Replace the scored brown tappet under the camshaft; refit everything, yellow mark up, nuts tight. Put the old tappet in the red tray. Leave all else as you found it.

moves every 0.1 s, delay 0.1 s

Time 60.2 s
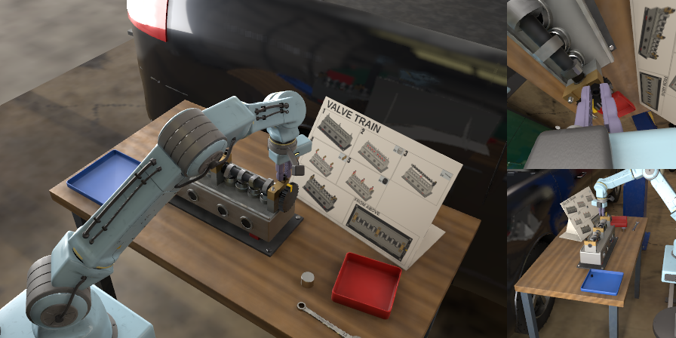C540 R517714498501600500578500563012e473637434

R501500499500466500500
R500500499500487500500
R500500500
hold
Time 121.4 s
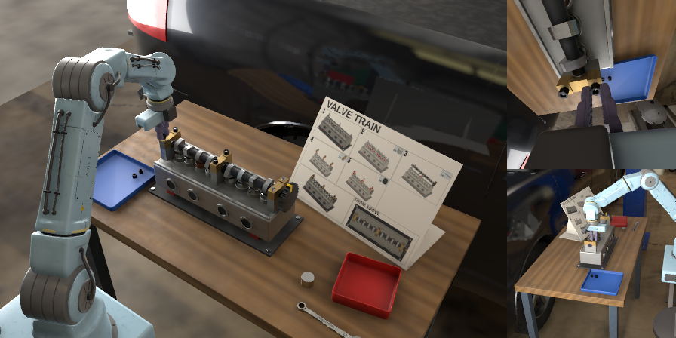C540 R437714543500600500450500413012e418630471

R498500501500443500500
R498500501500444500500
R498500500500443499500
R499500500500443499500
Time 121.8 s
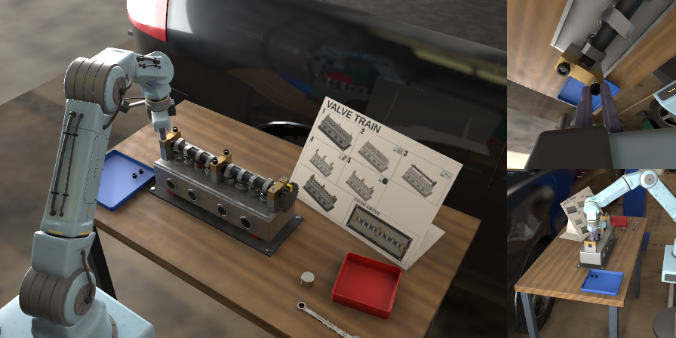C540 R435714543500600500533500405012e424630469

R499500500500445500500e516502496
R500500500500446500500
R500500500500446500500
R500500500500446500500
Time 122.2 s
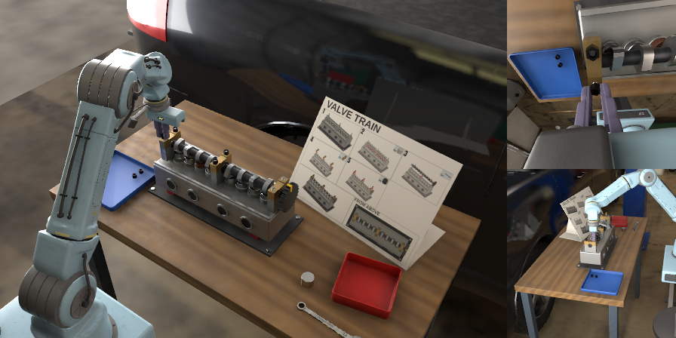C540 R435713542500600499596500471012e431630467

R501500500500445500500
R501500500501445500500
R501500500501446500500
R501500500500446500500
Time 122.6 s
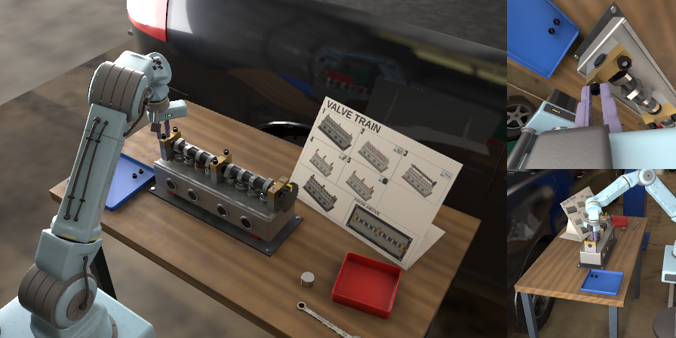C540 R435713541500600499586500551012e437631465

R502500500500447500500e517505497
R502499501500451501500
R501496501500470501500
R500494501501489500500
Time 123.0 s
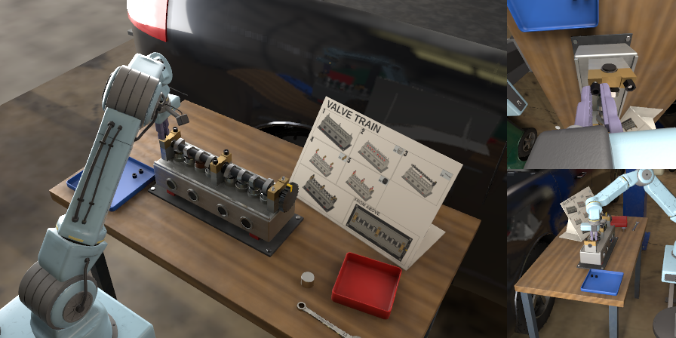C540 R436713540500600499530501595012e442633464

R499495500
hold
hold
hold
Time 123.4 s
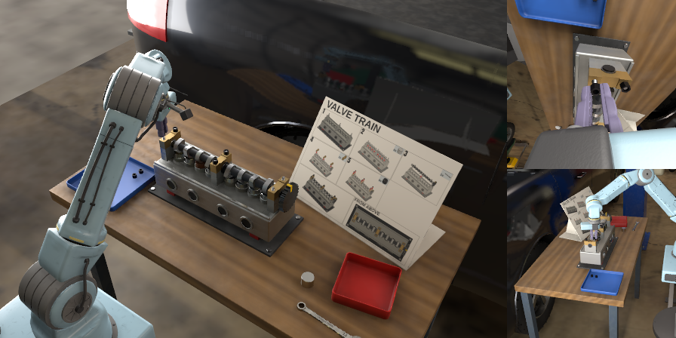C540 R436711540500600500526500597012e442632464

R493495501500511500500
R483492502500524500500
R468501503500532500500e470492507
R458514504500536500500e459494512
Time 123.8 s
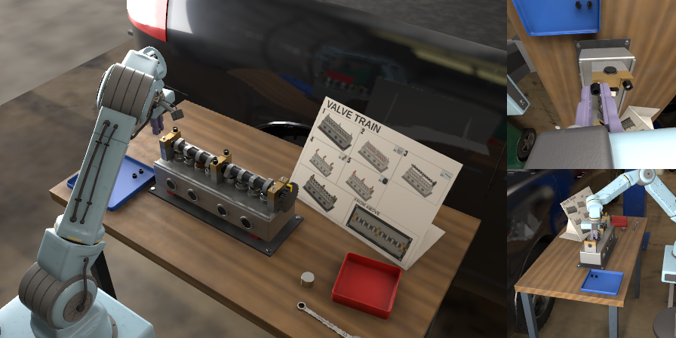C540 R431709541500600500548500588012e439631464

R455522504500538500500e462499514
R458524504500539500500
R462527504500539500500
R467534504500540500500
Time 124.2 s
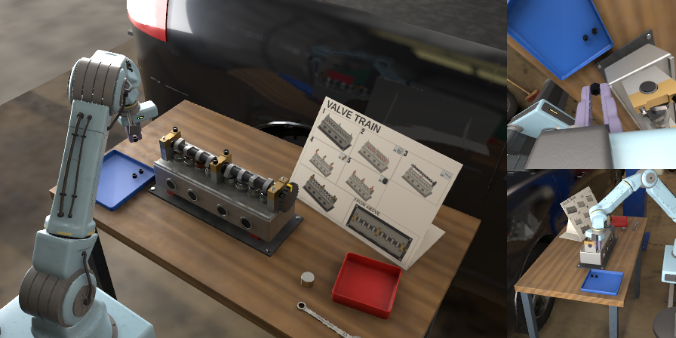C540 R412719543500600500588500548012e424630470

R474538504501542500500
R483546504501544500500
R491551503500544500500
R497552502500542500500
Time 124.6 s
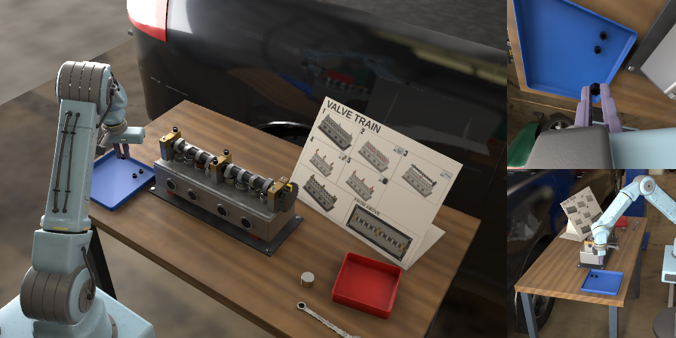C540 R402737545500600500599500486012e414636478

R500547502501537500500
R501537501501525500500
R501525501500511500500
R500513500
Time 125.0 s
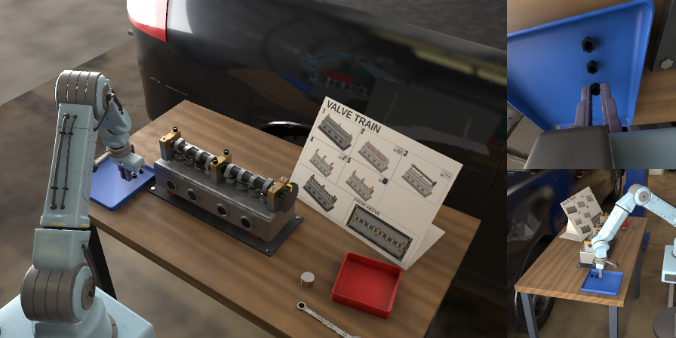C540 R402757545500600500582500443012e408647488

R500505500
hold
hold
R500503500500500500510
hold
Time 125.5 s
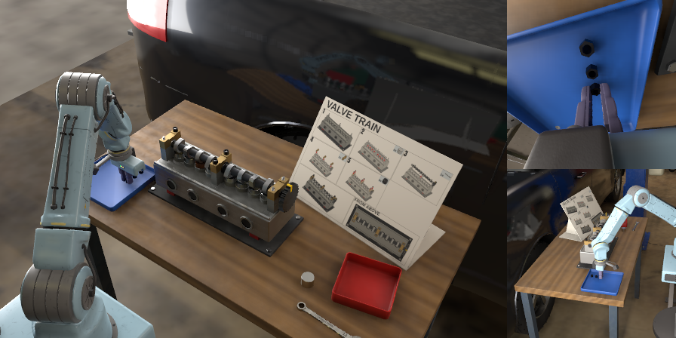C540 R402757545500600500582500442012e408648489

hold
hold
R500498500
R499492500
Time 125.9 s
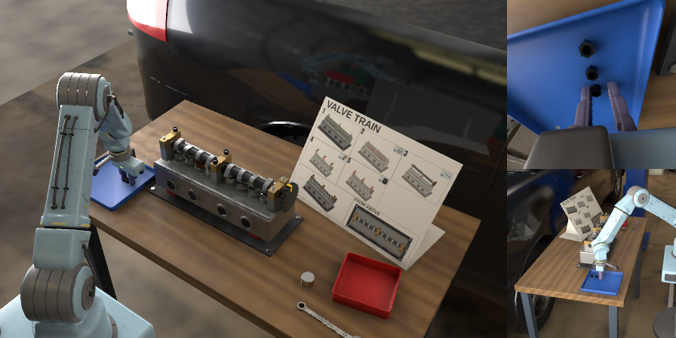C540 R402758545500600500582500442022e408648489

R499484501500504500500
R500474502500518500500
R502466503500534500500
R503460503500543500500
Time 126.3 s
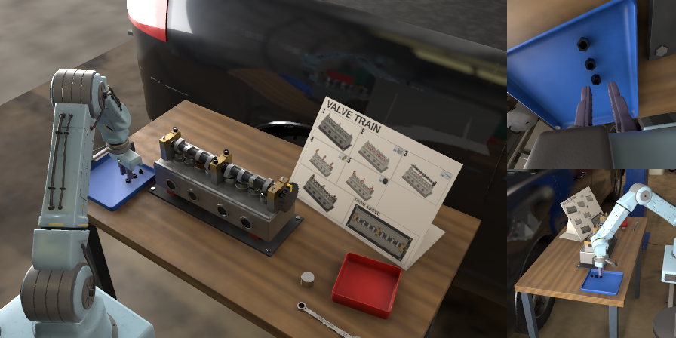C540 R402750546500600500570500428022e407644486

R506459503500547500500
R511460503500548500500
R515462502500548500500
R520465502501548500500
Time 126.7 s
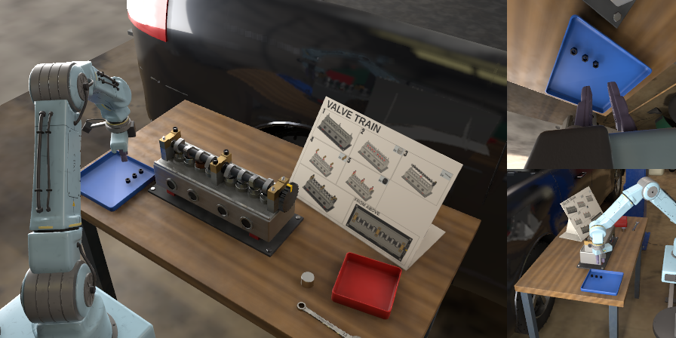C540 R407730547500600500496500400022e400635478

R524469503501548500500
R528472503500548500500
R532474504500548500500
R536477504500548500500
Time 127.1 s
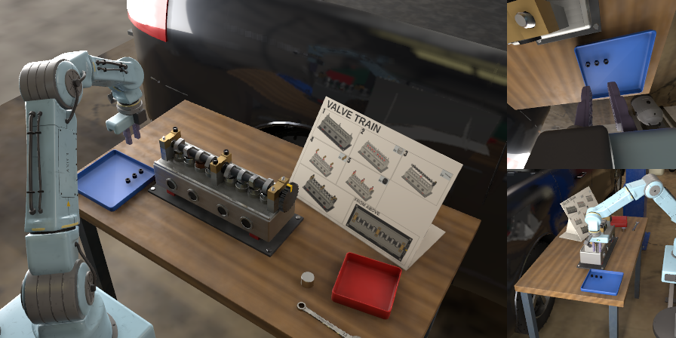C540 R417718548500600500437500422022e399633476

R539480504500548500500
R541481504500548500500e511505506
R540483503501548500500
R537488502501548500500
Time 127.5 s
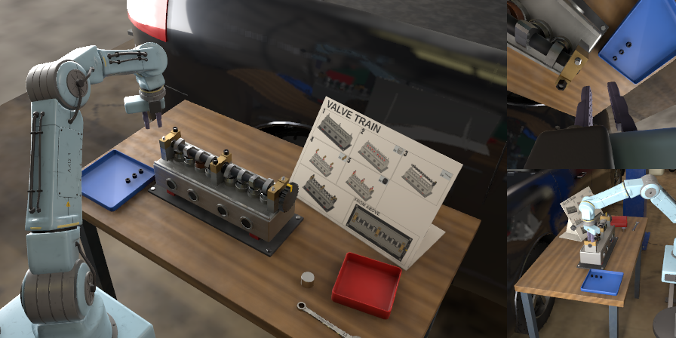C540 R436708550500600500400500494022e403636479

R530495502500546500500
R519507501500542500500
R509517499500535500500
R502519499500520499500
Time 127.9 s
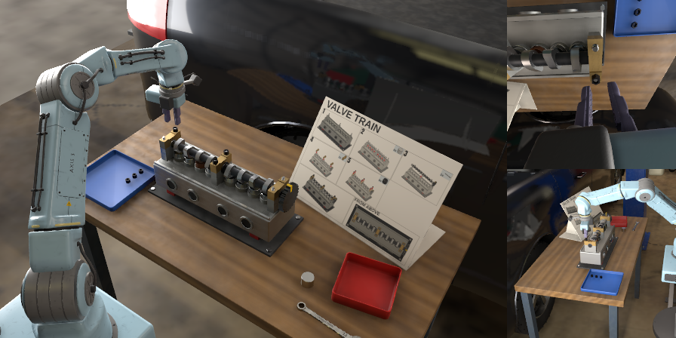C540 R445709550500600500413500549022e403639482

R501515500
R500507500501500500500
hold
R500500500500500500500
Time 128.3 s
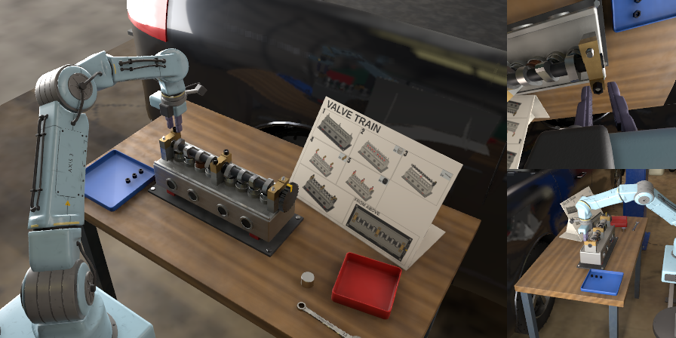C540 R445714550500600500419500558022e402642484

hold
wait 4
R499500500
R498501501500499500500
R498501501
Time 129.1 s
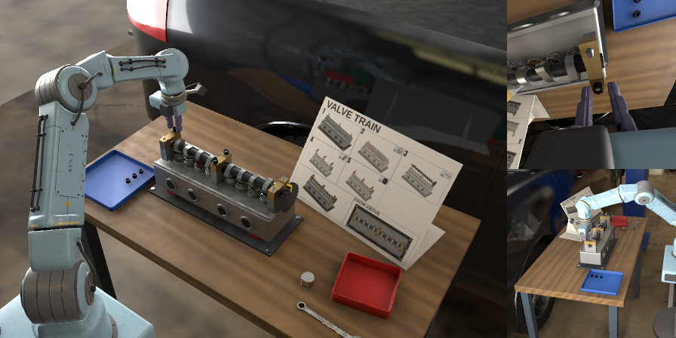C540 R445714550500600500419500558022e401642484

hold
hold
R500500500500500500478
hold
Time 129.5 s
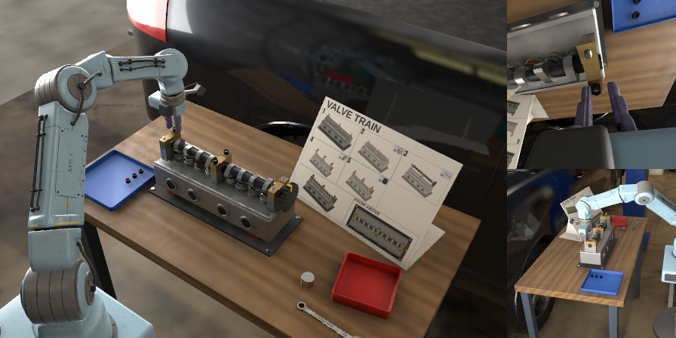C540 R444715551500600500418500558020e401642485

hold
hold
hold
hold
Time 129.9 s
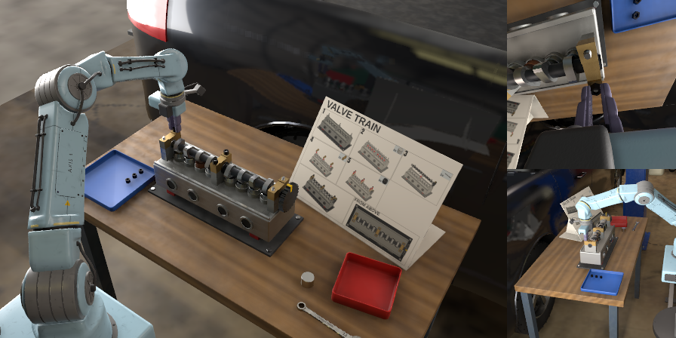C540 R444715551500600500418500557012e401642485

R500500500500496500500
R501500501500477500500
R501500502500455500500
R501500502500446500500
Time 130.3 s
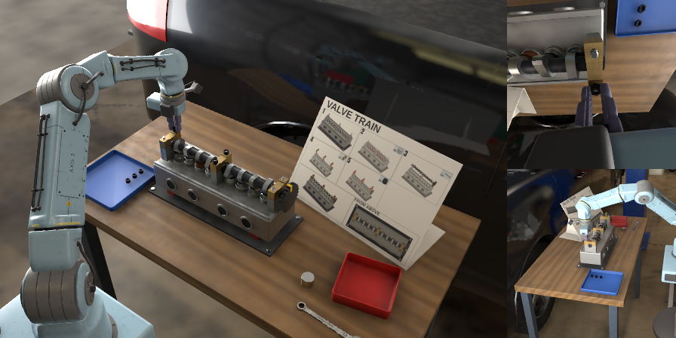C540 R445715551500600500403500526012e405641483

R500500503499444500500
R500500502499444500500
R499500502499444500500
R499500502499444500500
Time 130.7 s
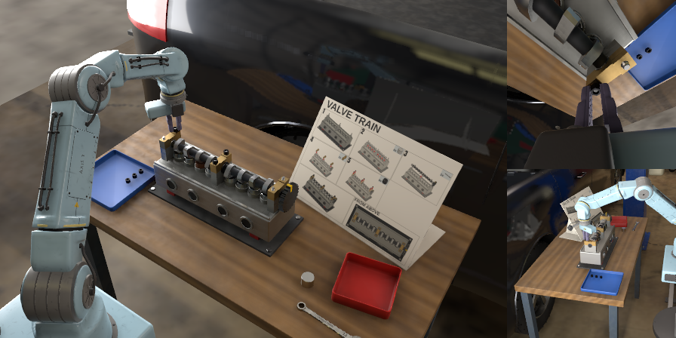C540 R444715552500600500417500445012e412639481

R498500502499444500500
R498500501499444500500
R498500501500444500500
R498500500500444500500
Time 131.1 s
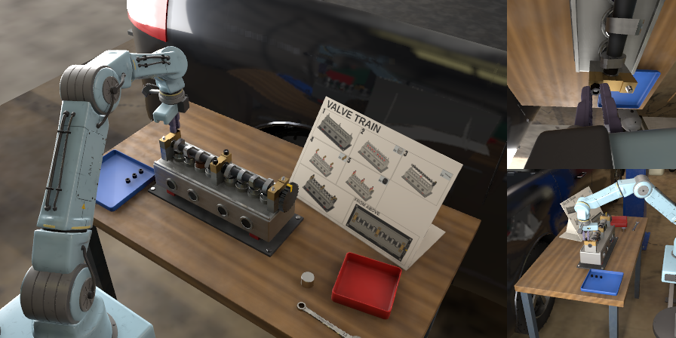C540 R443715553500600500486500401012e418638479

R498500500499444500500
R498500499499444500500
R498500498500444500500
R498500498500444500500
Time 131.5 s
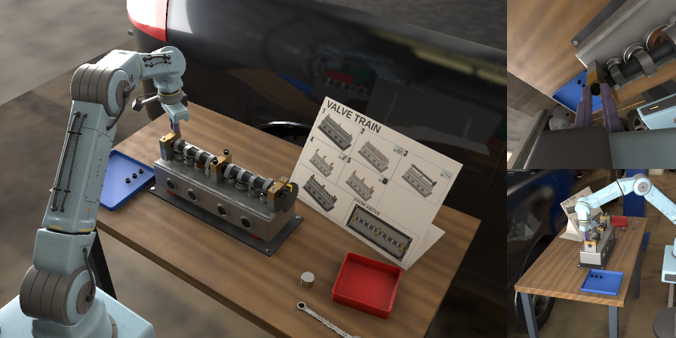C540 R442714553500600500565500424012e424637477

R499500497500444499500
R499500497500444499500
R500500497500444500500
R500500497499445500500
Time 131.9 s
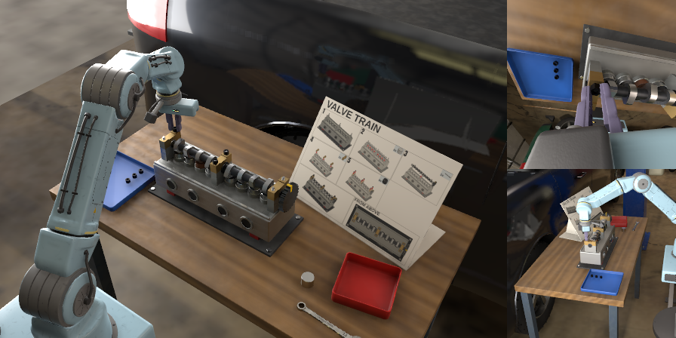C540 R442714551500600500600500499012e429637475

R501499497499446500500
R501499497500446500500
R502499498500447500500
R502499498500446500500
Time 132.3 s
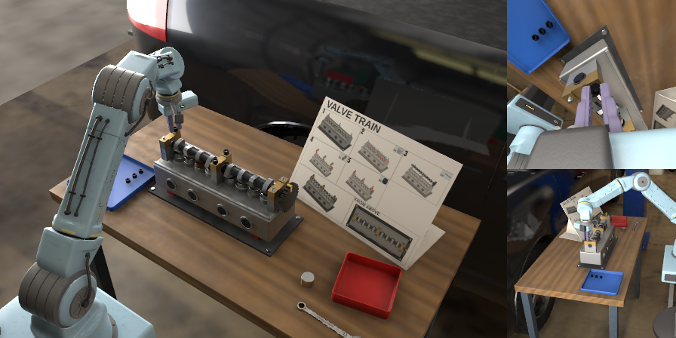C540 R442714550500600500569500572012e435637473

R503499498500446500500
R503499499500448500500
R503499500499449500500
R502499500499460500500
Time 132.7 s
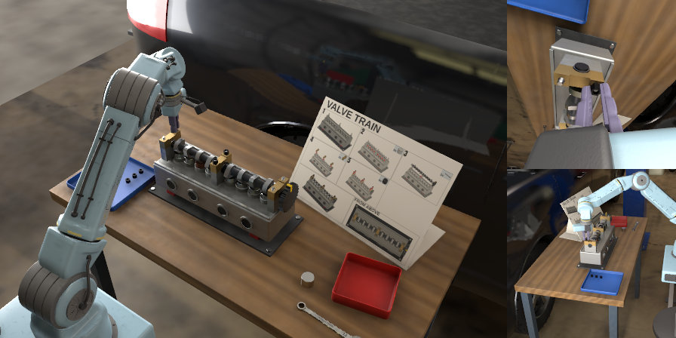C540 R443714550500600500506500600012e439638472

R501499500500481500500
hold
hold
R500499500500501500510
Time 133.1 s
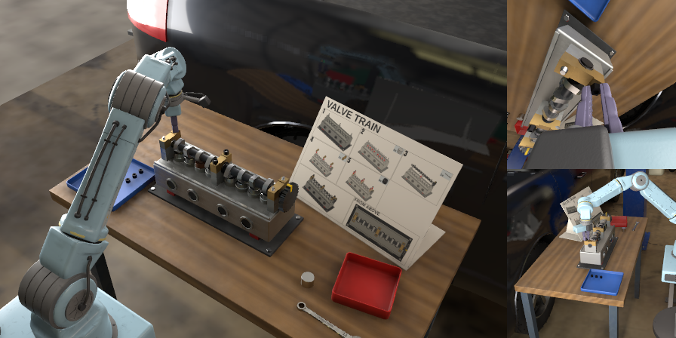C540 R443714550500600500480500598012e441639472

R500499500500501500509
hold
hold
hold
R499501498500505500500
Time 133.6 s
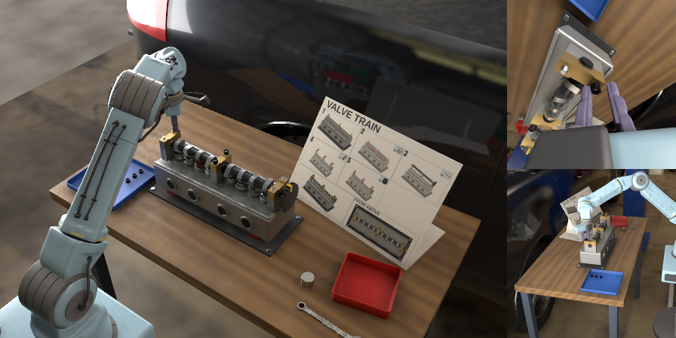C540 R444714550500600500480500598021e441639472

R499501496500514500500
R498500497500530500500e497497498
R496500499501545500500
R495500501501551500500
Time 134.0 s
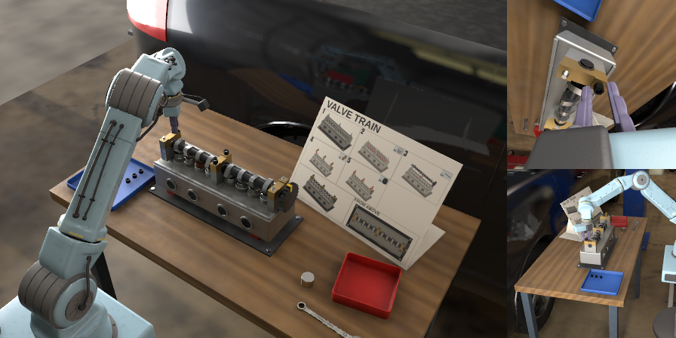C540 R443714549500600500504500600021e440638471

R495499502500553500500
R497500503500553500500
R497501504500553500500
R497500504500554500500
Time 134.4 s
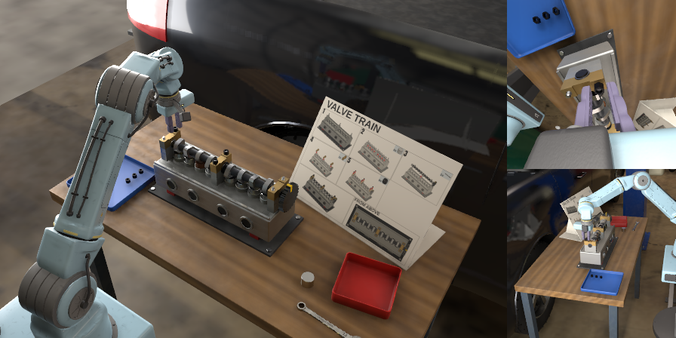C540 R441714550500600500573500568021e435636473

R498500505500554500500
R500500505501555500500
R501500505501555500500
R501500504500555500500
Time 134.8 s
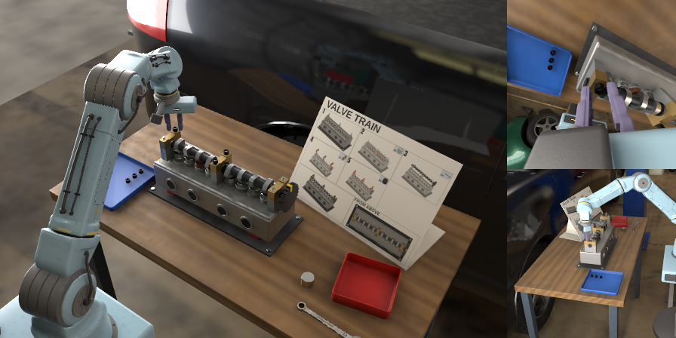C540 R440714552500600500600500492021e428636475

R502500504500555500500
R503500504500555500500
R504500503500556500500
R504501502500555500500
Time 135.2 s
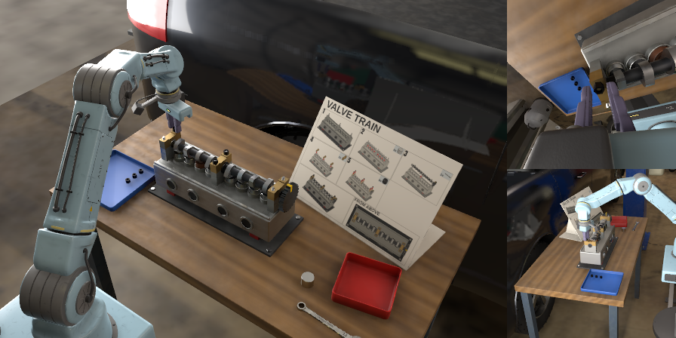C540 R441714553500600500561500421021e423637478

R505500501500555500500
R505500500500555500500
R505500499501556500500
R504500498501556500500
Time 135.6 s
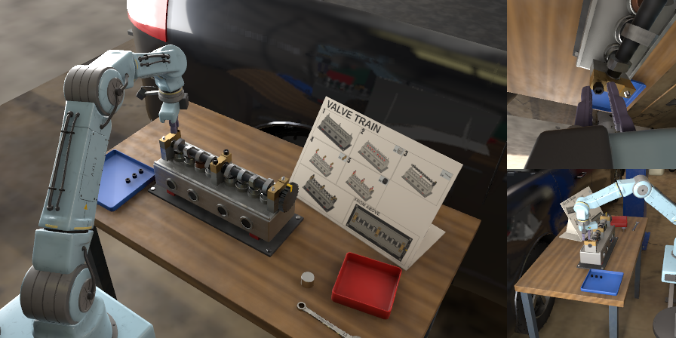C540 R443714554500600500482500402021e417639480

R504500497500555500500
R504501496500554500500
R503500496501555500500
R501499495501555500500
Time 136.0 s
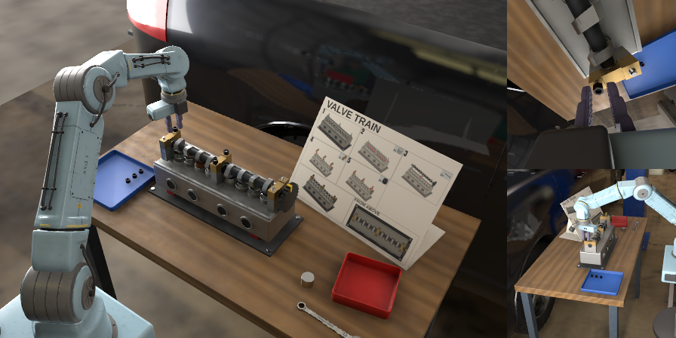C540 R445714553500600500415500448021e412640482

R500500495500555500500
R499501496500543500500
R497500499501525500500
R497500500500512500500
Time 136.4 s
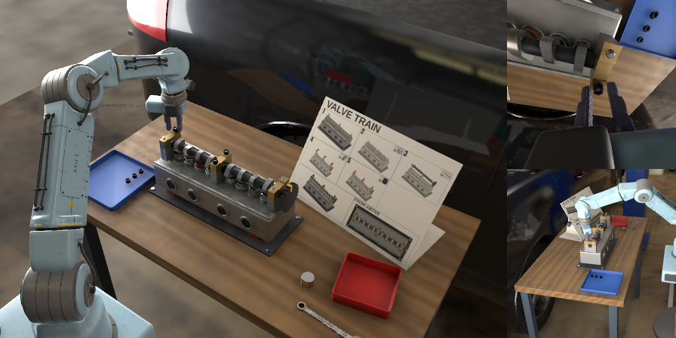C540 R445714551500600500403500526021e404641483

R498500500500504500500
hold
hold
R499500500500499500479
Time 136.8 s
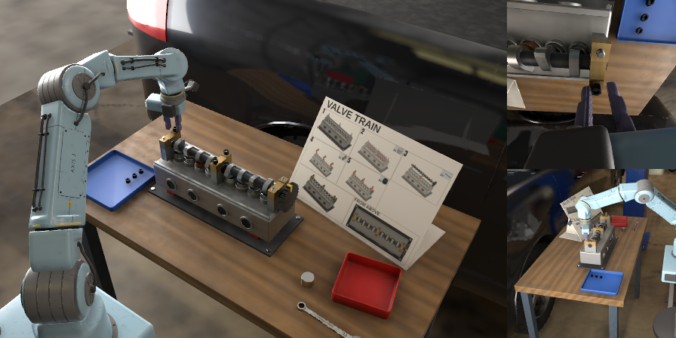C540 R445714551500600500405500532021e403641484

hold
hold
hold
hold
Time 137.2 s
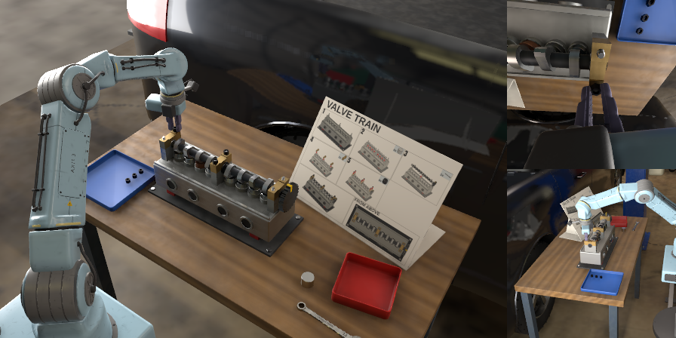C540 R445714551501600500405501532012e403641484

hold
R500500500500493500500
R500500501500471500500
R500500503499451500500
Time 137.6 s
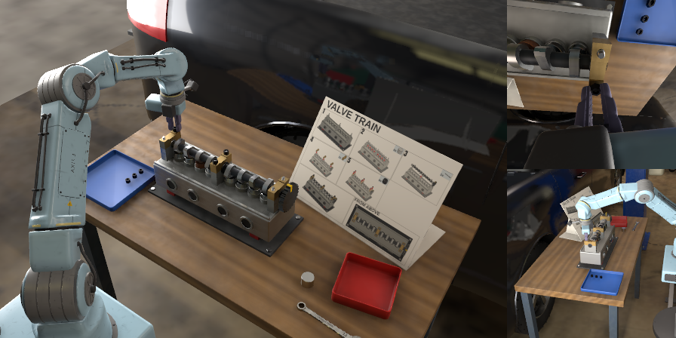C540 R444714551501600500402501522012e405640483

R499500503499444500500
R499500503499442500500
R498500503499442500500
R497500502499443500500
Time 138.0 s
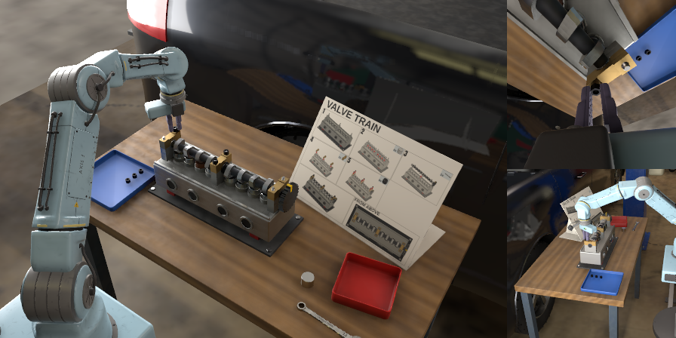C540 R444714552501600500413501451012e411639481

R497500502499442500500
R496500501499443500500
R496500500499442500500
R496500499499443500500
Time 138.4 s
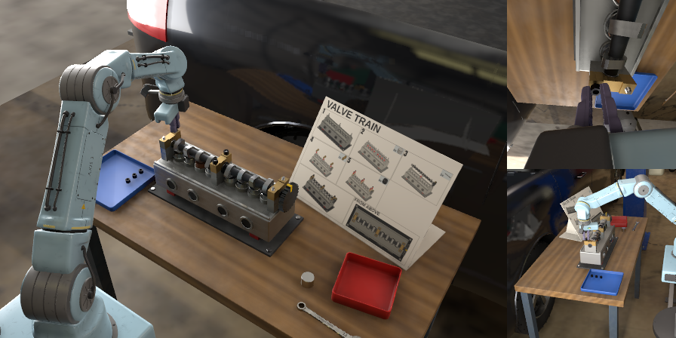C540 R443714553501600500492500400012e418637479

R496500499499443500500
R496500498499445500500
R497500497499445500500
R497500497499445500500
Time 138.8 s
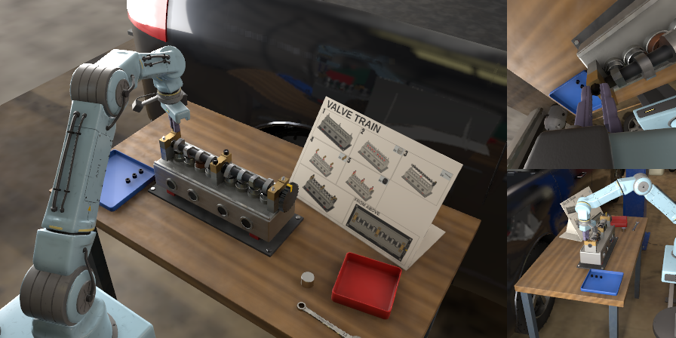C540 R442714553500600501570500428012e424637477

R498500497499445500500
R499500496499445500500e517500495
R499500496499444500500
R500500496499445500500
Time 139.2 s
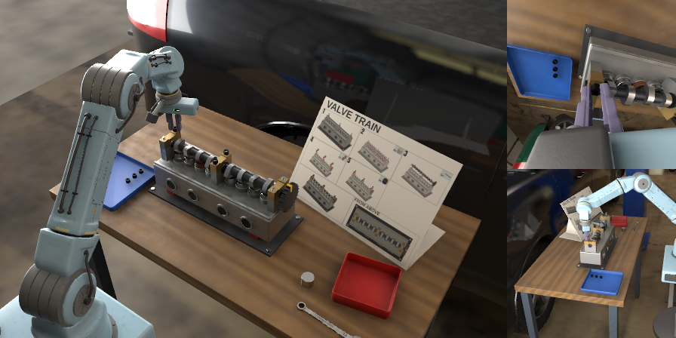C540 R441714552500600501600500503012e431636474

R501500496499446500500
R501500497499447500500
R502500497499448500500
R502500498499448500500
